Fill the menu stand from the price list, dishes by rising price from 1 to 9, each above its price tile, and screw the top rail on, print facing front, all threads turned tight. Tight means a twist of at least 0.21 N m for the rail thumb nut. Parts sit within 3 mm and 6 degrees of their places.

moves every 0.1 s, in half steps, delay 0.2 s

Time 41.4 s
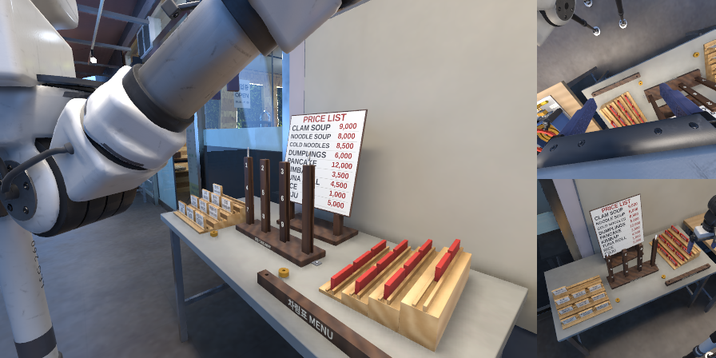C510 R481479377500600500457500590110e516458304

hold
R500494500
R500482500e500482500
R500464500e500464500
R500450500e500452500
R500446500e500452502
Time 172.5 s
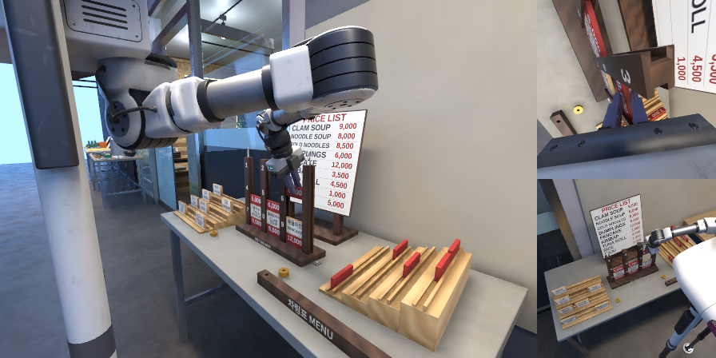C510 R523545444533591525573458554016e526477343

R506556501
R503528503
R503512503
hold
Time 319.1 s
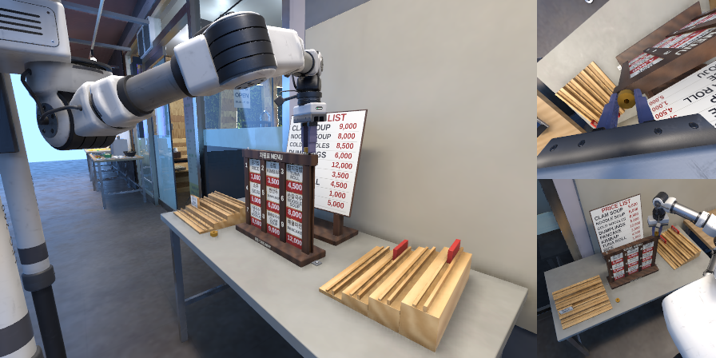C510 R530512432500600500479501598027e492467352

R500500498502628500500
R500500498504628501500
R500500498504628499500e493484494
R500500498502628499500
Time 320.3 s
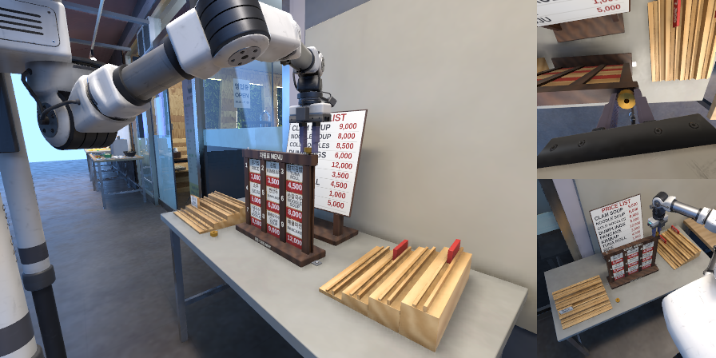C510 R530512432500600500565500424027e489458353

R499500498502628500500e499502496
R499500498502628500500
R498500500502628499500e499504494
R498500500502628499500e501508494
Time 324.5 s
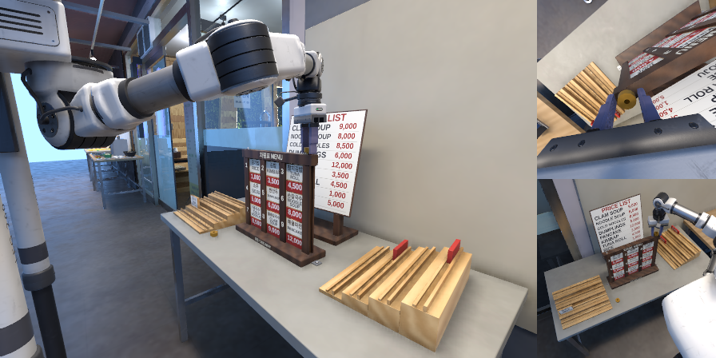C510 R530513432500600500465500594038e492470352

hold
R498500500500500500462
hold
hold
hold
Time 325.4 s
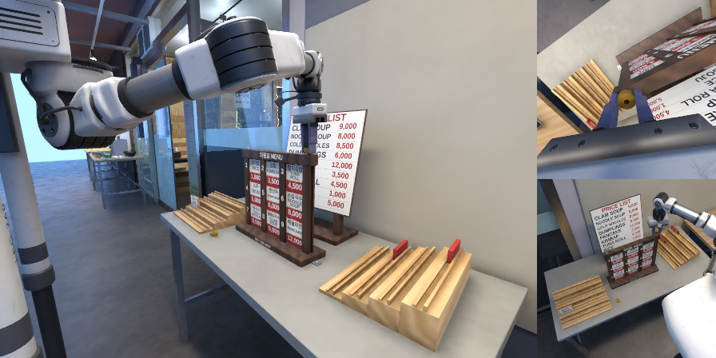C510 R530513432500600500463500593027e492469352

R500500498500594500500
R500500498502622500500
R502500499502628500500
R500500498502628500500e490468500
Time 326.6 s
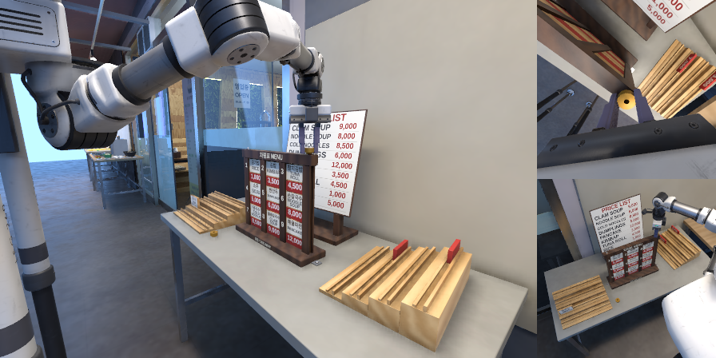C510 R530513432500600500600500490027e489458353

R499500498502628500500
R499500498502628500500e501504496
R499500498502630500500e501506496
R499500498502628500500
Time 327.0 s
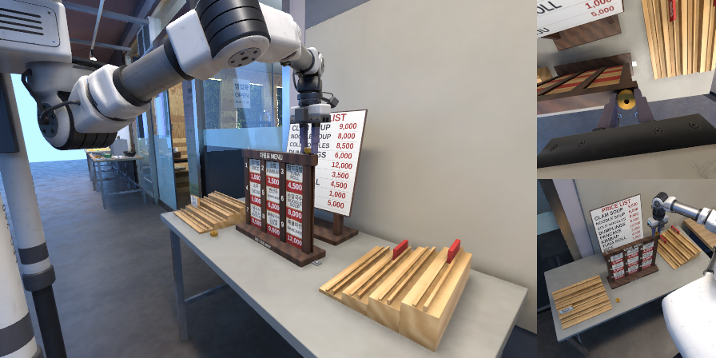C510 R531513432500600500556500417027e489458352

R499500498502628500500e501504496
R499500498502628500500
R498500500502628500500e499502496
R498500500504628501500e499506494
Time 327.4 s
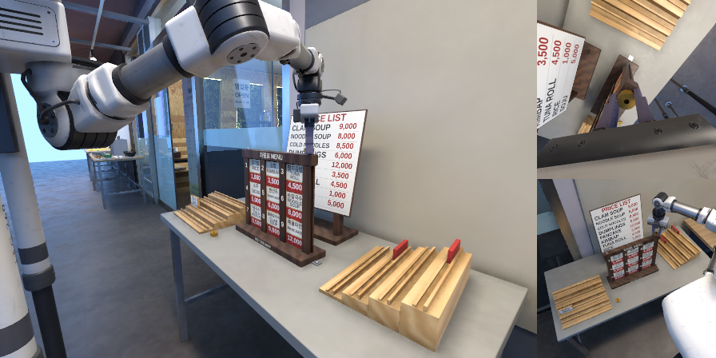C510 R531513432500600499483499401027e489458353

R498500500504628499500
R498500500502628499500
R500500500502620499500e490476500
R500500500502578499500
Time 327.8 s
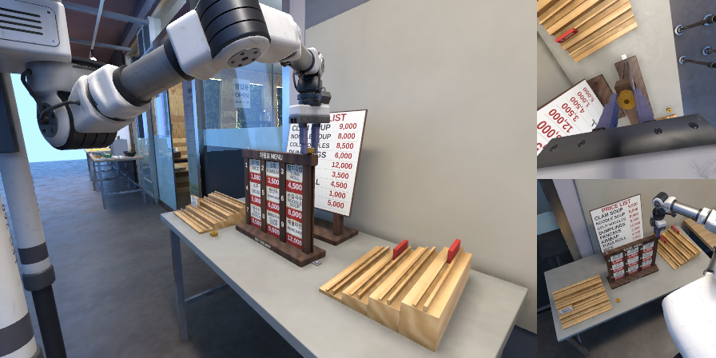C510 R530513432499600499413499450027e489458352

R500500500502534499500
hold
hold
R500500500502498499511
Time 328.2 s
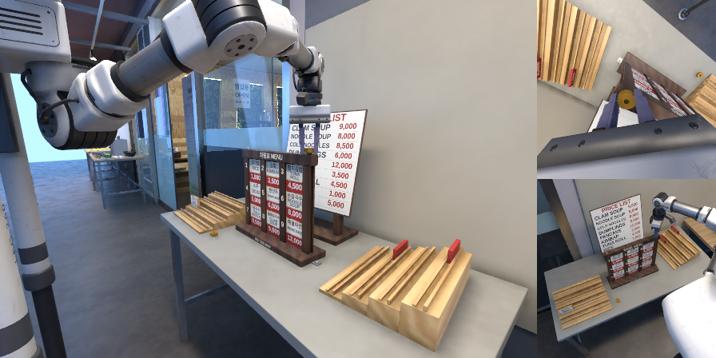C510 R530513432499600499401499516027e488455353

hold
hold
hold
hold
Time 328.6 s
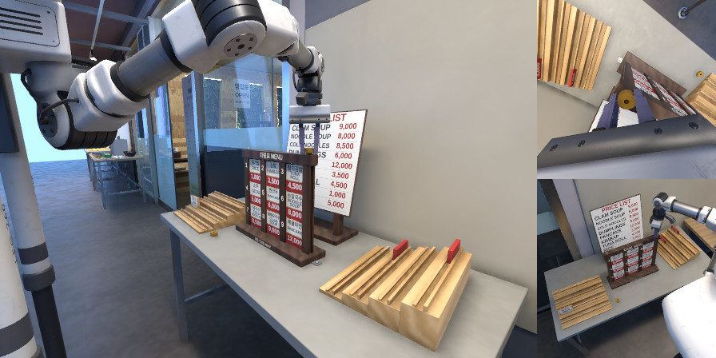C510 R530513432500600500401500516027e488455353

R500500500500500500500
R500500500500492500500
R500500502500454500500
R500500500500410500500
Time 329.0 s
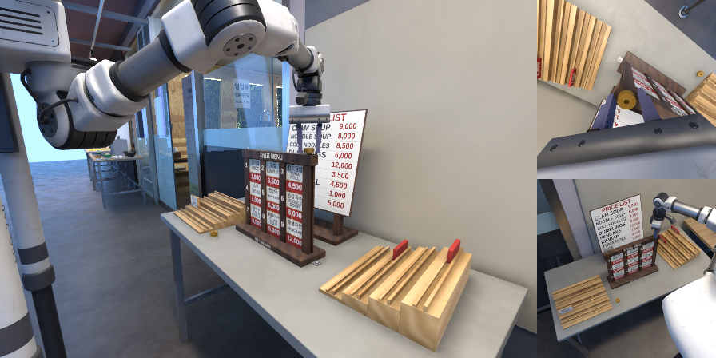C510 R530513432500600500401500515038e488455352

R500500500498384500500
R500502500498378500500
R500500502499378498500
R500500500500378500500
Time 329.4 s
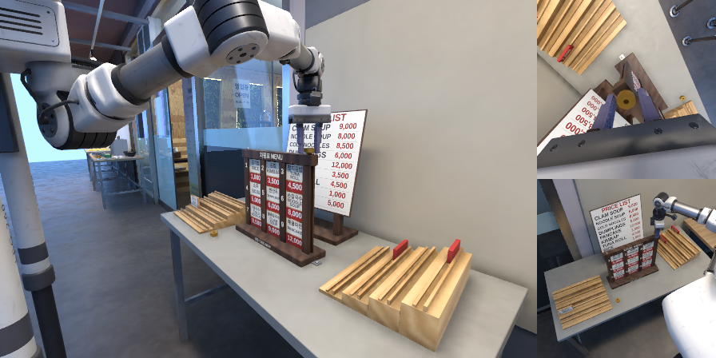C510 R530513432499600500406500465038e489458352

R500500500500378500500
R500502500498378500500
R500500500499378498500
R500500500498378500500
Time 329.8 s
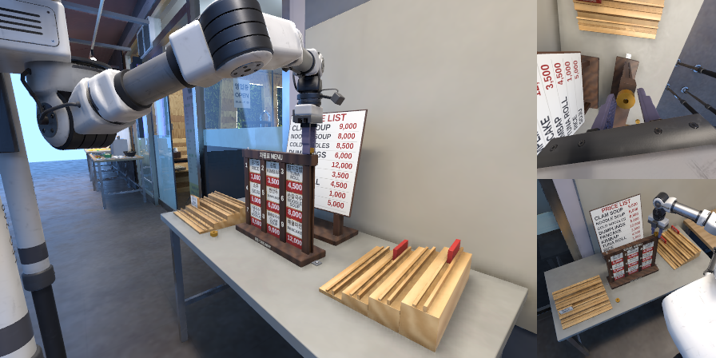C510 R530513432499600500454500411038e491463352

R500500498500378500500
R500502500500378500500
R500500500500378500500
R500500500498378500500
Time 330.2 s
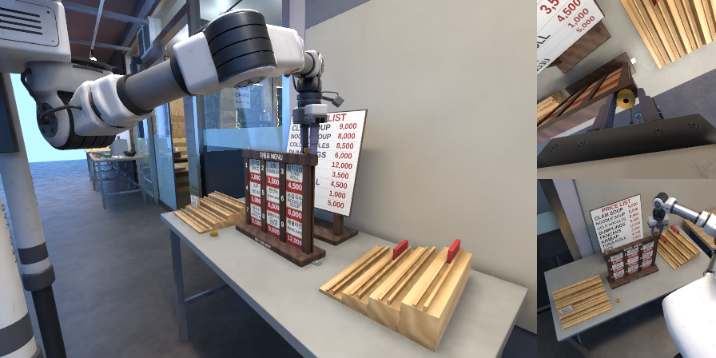C510 R530513432500600500546500411038e492467352

R500500500498378500500e500502500
R500500500500378498500e499496498
R500500500500378498500
R500500500500378500500
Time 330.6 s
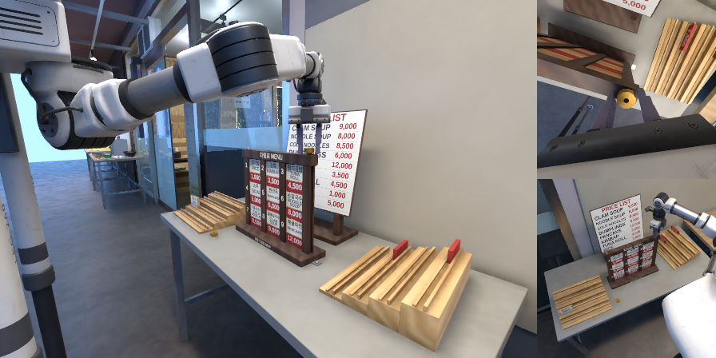C510 R530513432500600500597500475038e493470352

R500502500498378500500
R500502500498378500500e498488501
R500500500498376500500
R500498500498378500500
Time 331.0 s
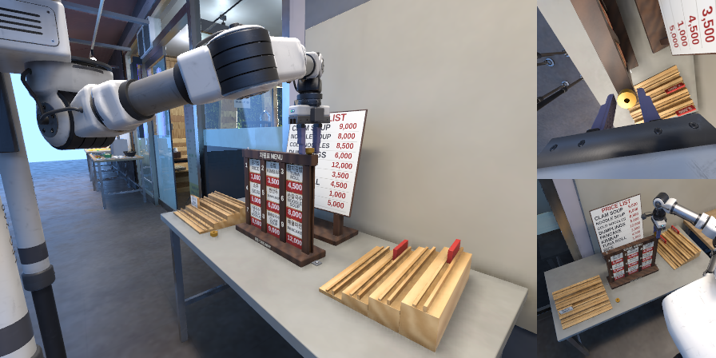C510 R530513432500600500583500556038e493472352

R500500500500378500500
R500502500500378500500e499496498
R500500500500378500500e496484499
R500498500499386498500
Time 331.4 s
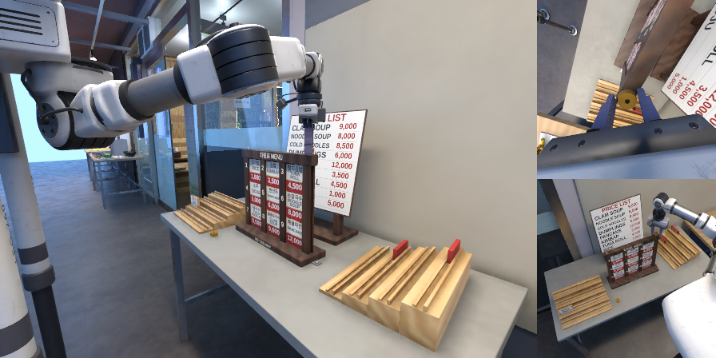C510 R530513432500600500513500599038e493472352

R500500500498424500500
R500502500500468500500
R500500500500494500500
hold
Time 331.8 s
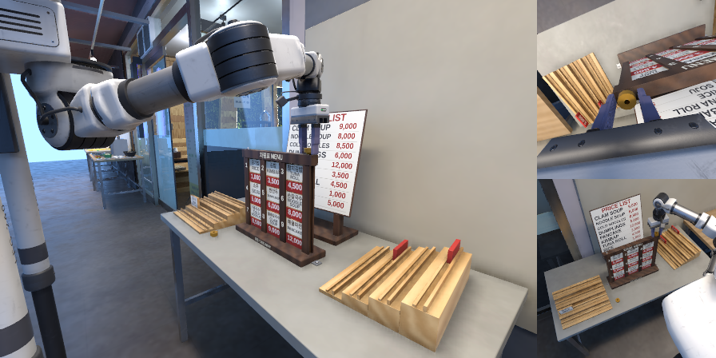C510 R530513432500600500443500582038e492470352

hold
hold
R500500500500500500462
R500500500
hold
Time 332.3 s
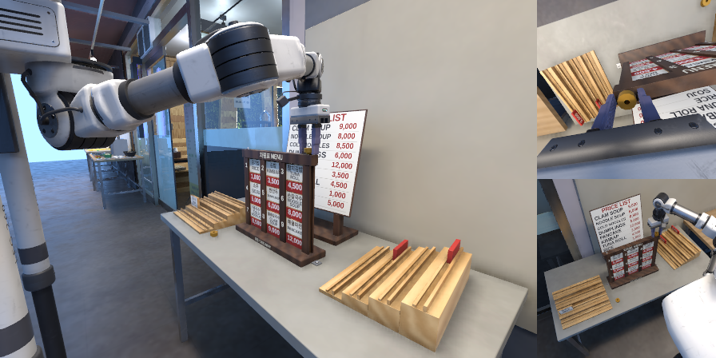C510 R530513432500600500441500581038e493471352

hold
hold
hold
R500500500500508500500
R500500500500548500500
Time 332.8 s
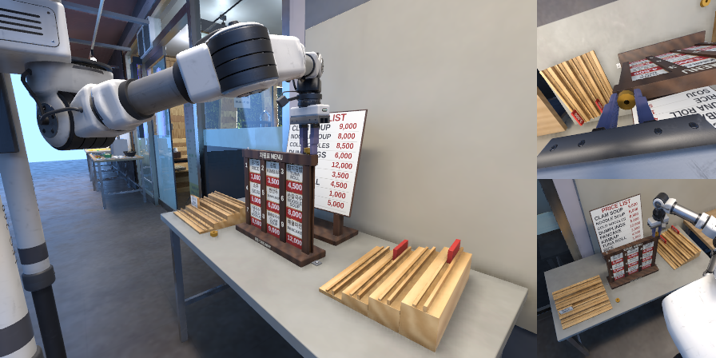C510 R530513432500600500441500581027e493471352

R500500500500592500500
R502500500502620500500
R502500499502624500500
R502500499502626500500
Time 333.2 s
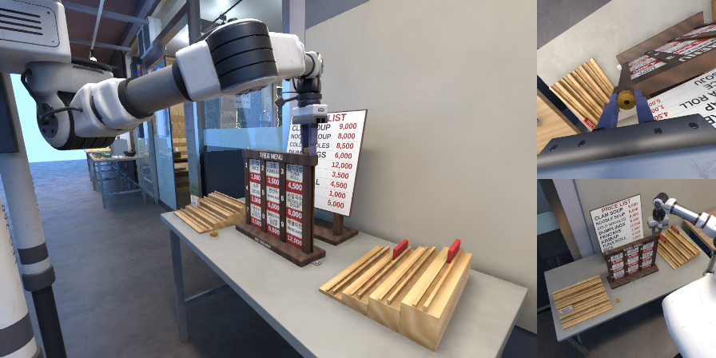C510 R530513432500600500468500595027e492469352

R500500498502626500500
R500500498502626500500
R500500498504624501500
R500500498504624499500
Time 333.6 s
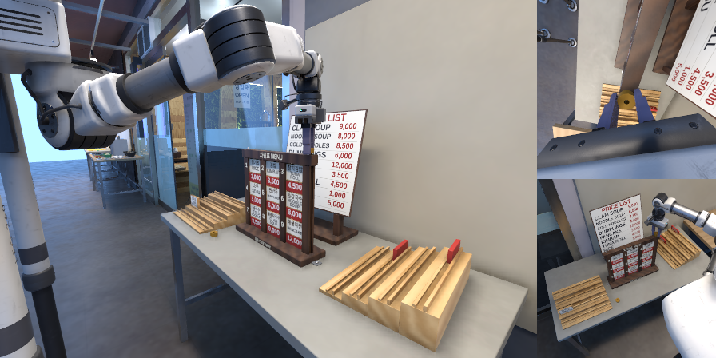C510 R530513432500600499551501586027e491465352

R501500496502626499500
R501500496502626499500
R501500496502626499500e497494495
R499500496502626500500
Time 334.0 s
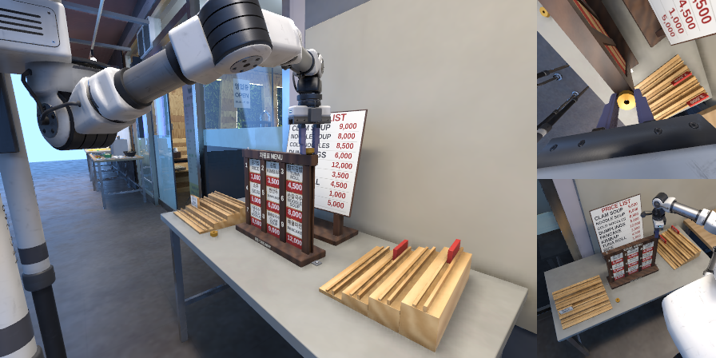C510 R530513432500600499599501517027e490460353

R499500496502626500500e501504496
R499500498502624500500e501506496
R499500498502624500500
R499500498502624500500e499502496
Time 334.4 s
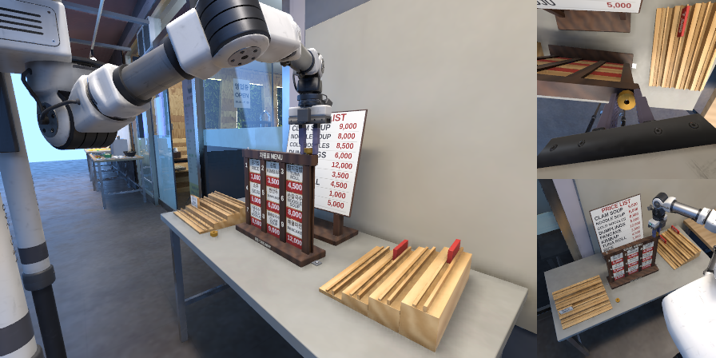C510 R530513432500600500577500436027e489458353

R499500498502626500500e499504494
R499500498502626500500
R499502498502626500500e499502496
R498502500502624500500e499506494
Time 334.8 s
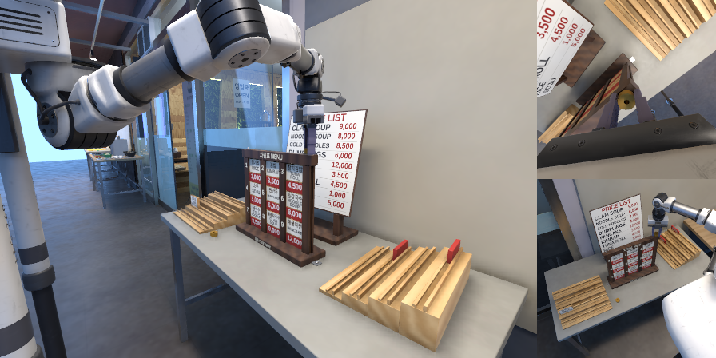C510 R531513432500600499501499400027e489459353

R498500500504624499500
R498502500504624499500e499504494
R498500500502618499500e501508494
R498500500502578499500
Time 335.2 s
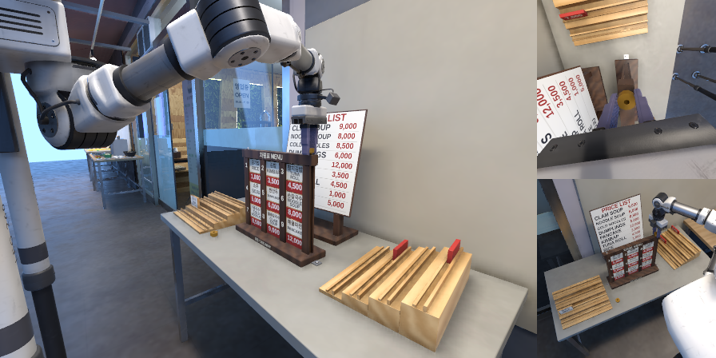C510 R530513432500600499425499434027e489458353

hold
R500500500502506499500
hold
hold
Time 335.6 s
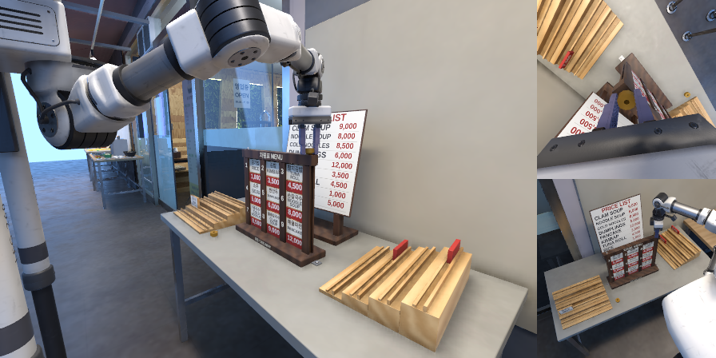C510 R530514432500600499401499484027e489459352

R500500500502498499511
hold
hold
hold
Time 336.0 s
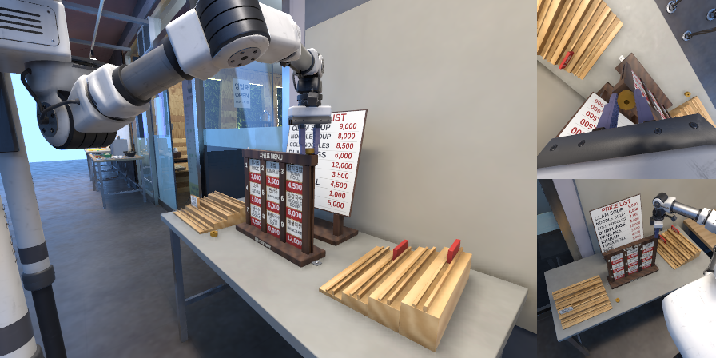C510 R530514432500600500401500484027e489459352

R500500502500500500500
hold
R500500502500476500500
R500500500500430500500
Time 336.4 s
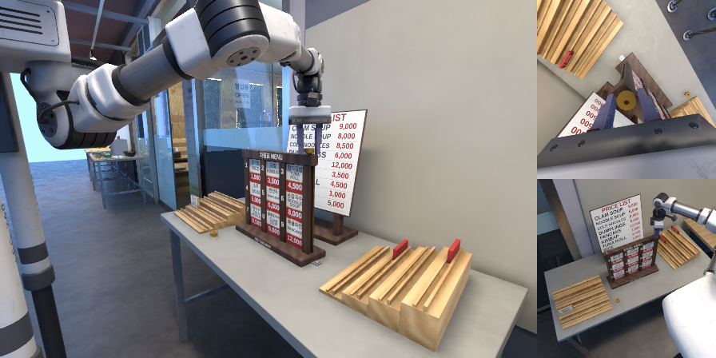C510 R530514432500600500401500484038e489459352

R500502498500392500500
R500502500498378500500
R500500500499376498500
R500498500500376498500
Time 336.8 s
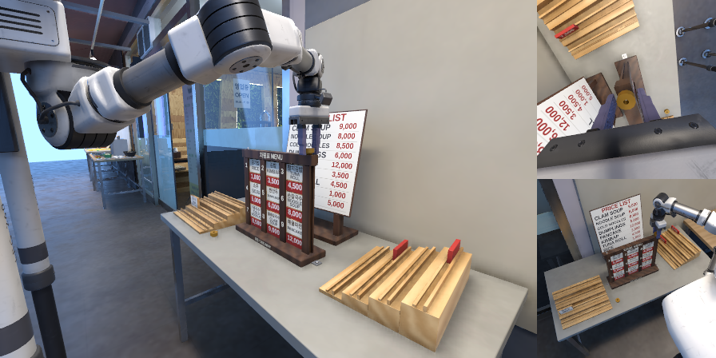C510 R530514432500600500422500438038e490461352

R500500500500376500500
R500502500498376500500
R500502500498376500500
R500502500498376500500
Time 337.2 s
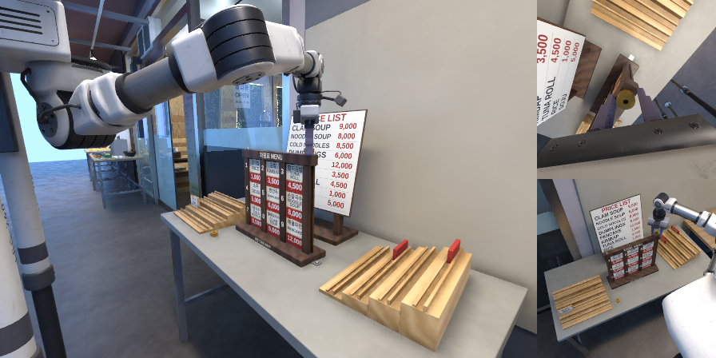C510 R530514432500600501485501401038e491466351

R500502500498376500500
R500502500500376500500
R500502500500376500500
R500502500499376498500e499498498
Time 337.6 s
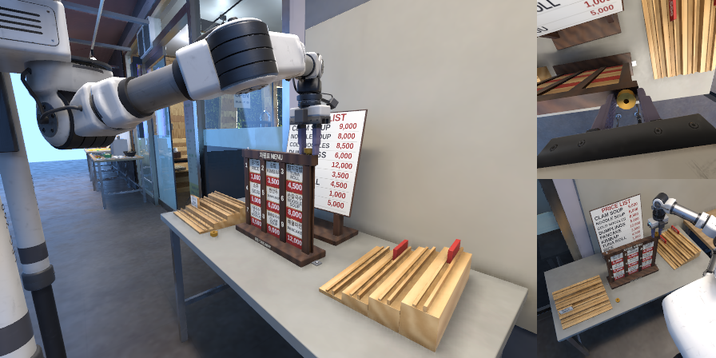C510 R530514432500600500573500432038e492469352

R500502500499376498500
R500502498498376500500
R502502499498376500500
R502502500498376500500e500502500
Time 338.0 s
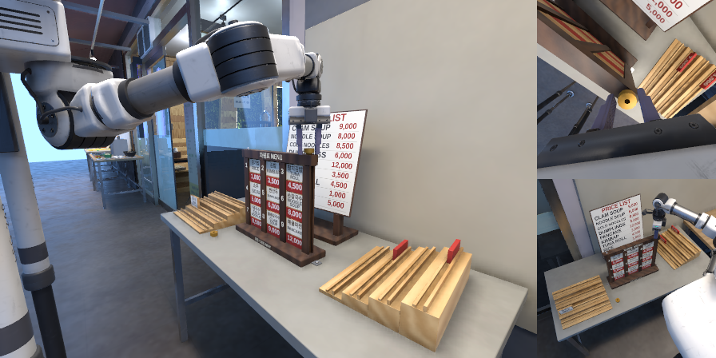C510 R530514432500600500599500510038e493470352

R500500502498376500500e496484499
R498498500498376500500
R500500500500376500500
R500502500500376500500
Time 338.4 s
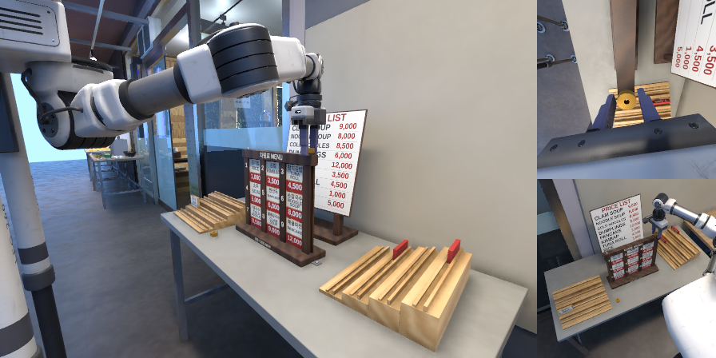C510 R530514432500600500557500582038e493471352

R498500500498398500500
R485500505498442501500
hold
hold
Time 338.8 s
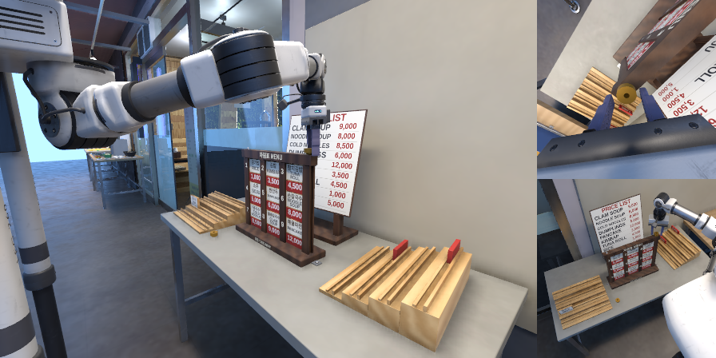C510 R534514432503600501490499599044e493473352

R474500498498492508460
R474500498498494510460
R474500498498494510460
hold
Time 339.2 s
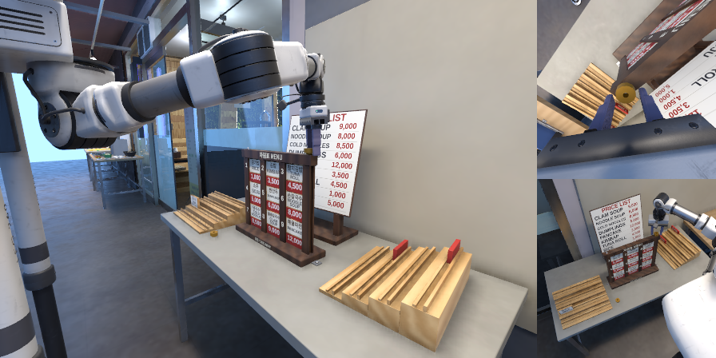C510 R534514432504600501486499599043e493473352

hold
R469500499498494510460
hold
hold
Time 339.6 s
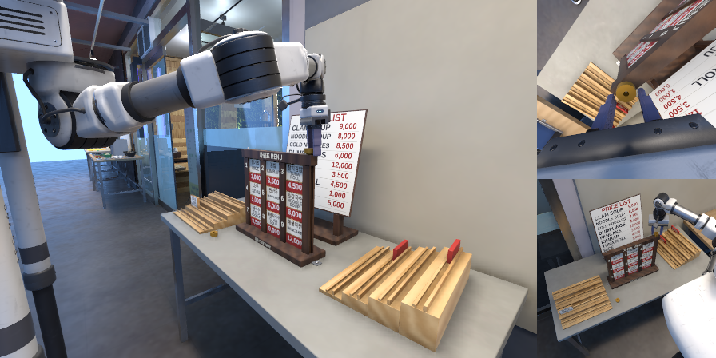C510 R534514432504600501486499599038e493473352

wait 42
R467500501497504512500
R467500501499544512500
R467500501501590513500
R464500506504620511500
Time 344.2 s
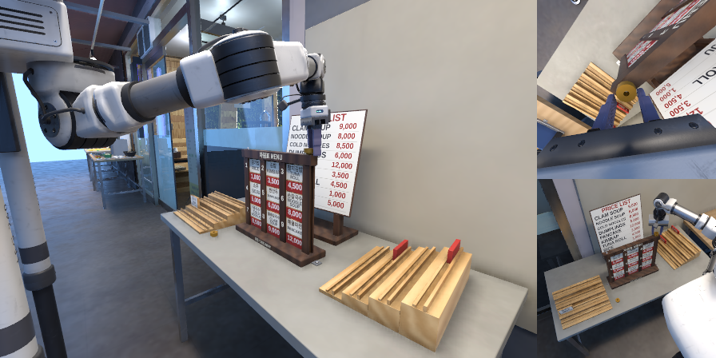C510 R535514432505600501491500600035e493473352

R460500513506628510500
R458500523508628510500
R458500529510626511500
R458500538512626511500
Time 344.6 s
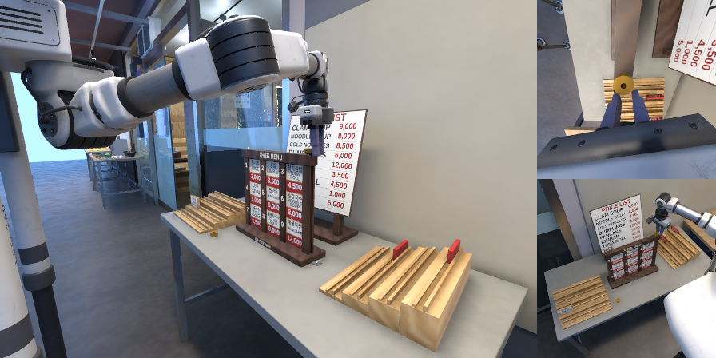C510 R536514428505600498557499582019e492469350

R466498548513628507500
R472498551515628506500
R498502508498490500505 B500500500
R497506505497438503500
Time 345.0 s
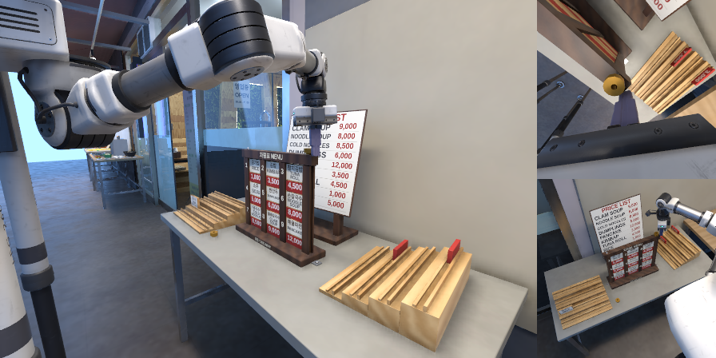C510 R534514425503600494600498508000e490465350

hold
R500508502
hold
R500504502
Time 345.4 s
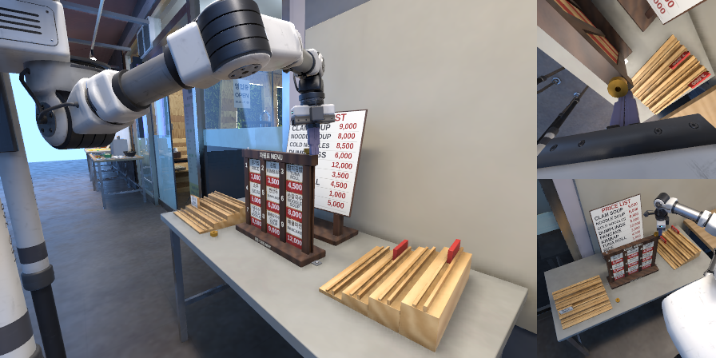C510 R533513426504600493599497513000e490464351

R500492500
R500478498
R500466500
R500466500
